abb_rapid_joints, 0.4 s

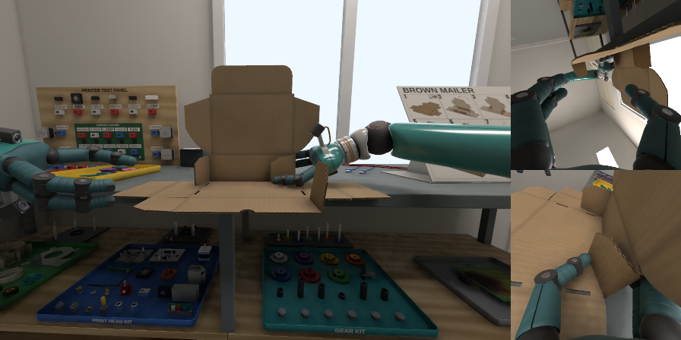R joints 83 49 -38 73 121 -60 2, 634 -34 819, 7 92 -38, 94 7 34, 26, tips 0 -16 144, 12 31 148, -12 23 147. L joints 73 110 -74 122 30 39 -65, 451 216 852, 36 -91 -19, 91 29 30, 86, tips 0 53 145, 12 -50 146, -12 -51 147. Torso joints 316. Base. Head 2 8. Camera 178 3 898, 99 3 -14, 3 -100 0
T_ROB_R: MoveAbsJ [82.6,48.8,-37.6,73.4,121.5,-60.0,1.7], vmax, fine, tool0;
T_ROB_R: g_MoveTo 25.7;
T_ROB_R: Set_thumb [0.0,-15.8,144.4];
T_ROB_R: Set_index [11.5,31.0,147.6];
T_ROB_R: Set_middle [-11.5,23.0,147.1];
T_ROB_L: MoveAbsJ [73.0,109.6,-74.3,122.5,29.6,38.9,-64.6], vmax, fine, tool0;
T_ROB_L: g_MoveTo 86.3;
T_ROB_L: Set_thumb [0.0,52.6,145.2];
T_ROB_L: Set_index [11.5,-50.5,146.5];
T_ROB_L: Set_middle [-11.5,-51.1,146.8];
Set_torso [316.1];
Set_base [0.0,0.0,0.0];
Set_head [2.0,8.0];

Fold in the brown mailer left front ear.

T_ROB_R: MoveAbsJ [82.3,48.4,-38.3,72.7,120.6,-60.0,1.0], vmax, fine, tool0;
T_ROB_R: g_MoveTo 10.2;
T_ROB_R: Set_thumb [0.0,-16.7,145.0];
T_ROB_R: Set_index [11.5,23.2,146.4];
T_ROB_R: Set_middle [-11.5,17.9,145.8];
T_ROB_L: MoveAbsJ [69.2,98.9,-90.1,128.3,65.9,44.5,-96.7], vmax, fine, tool0;
T_ROB_L: g_MoveTo 86.5;
T_ROB_L: Set_thumb [0.0,52.4,145.2];
T_ROB_L: Set_index [11.5,-50.8,146.5];
T_ROB_L: Set_middle [-11.5,-51.5,147.0];
Set_head [1.9,8.0];
